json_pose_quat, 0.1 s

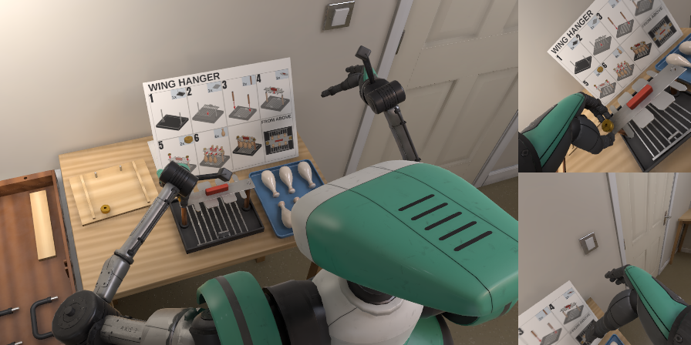R 595 -272 340, 66 40 -64, 51 -86 0, 96, tips 15 -12 123, 21 106 124, 4 106 125, -13 107 122, -28 104 102. L 519 157 133, 0 0 -100, -99 15 0, 26, tips 15 -26 125, 24 -67 125, 7 -68 125, -10 -40 63, -21 -39 58. Base. Camera -262 342 1166, 59 -29 -76, -36 -93 8
{"right": {"position": [0.595, -0.272, 0.340], "rotation": [0.114, -0.873, -0.241, -0.408], "gripper": 0.096, "thumb": [0.015, -0.012, 0.123], "index": [0.021, 0.106, 0.124], "middle": [0.004, 0.106, 0.125], "ring": [-0.013, 0.107, 0.122], "little": [-0.028, 0.104, 0.102]}, "left": {"position": [0.519, 0.157, 0.133], "rotation": [0.002, 0.653, -0.758, 0.000], "gripper": 0.026, "thumb": [0.015, -0.026, 0.125], "index": [0.024, -0.067, 0.125], "middle": [0.007, -0.068, 0.125], "ring": [-0.010, -0.040, 0.063], "little": [-0.021, -0.039, 0.058]}, "base": [0.000, 0.000, 0.000]}

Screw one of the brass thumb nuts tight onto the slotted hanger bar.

{"left": {"position": [0.520, 0.157, 0.133], "rotation": [0.001, 0.829, -0.559, -0.002], "gripper": 0.025, "thumb": [0.015, -0.029, 0.125], "index": [0.024, -0.065, 0.125], "middle": [0.007, -0.065, 0.125], "ring": [-0.010, -0.040, 0.066], "little": [-0.021, -0.040, 0.058]}}
